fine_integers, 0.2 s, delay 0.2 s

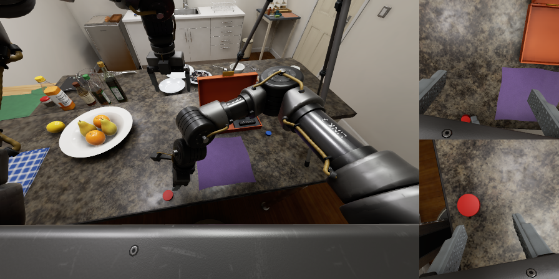R 315 132 77, -6 37 -93, 99 16 0, 62. L 599 140 282, 0 0 -100, 0 -100 0, 110. Base. Head 0 54. Camera 123 0 601, 59 0 -81, 0 -100 0
31502,13228,7733,-18301,-21522,-3603,6201,59942,14032,28217,-31391,-29,1,11000,0,0,0,-16,9441

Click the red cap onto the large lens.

27546,16369,7707,-18392,-21446,-3617,6201,59940,14011,28223,-31393,-31,-6,11000,-10,0,4,-14,9438
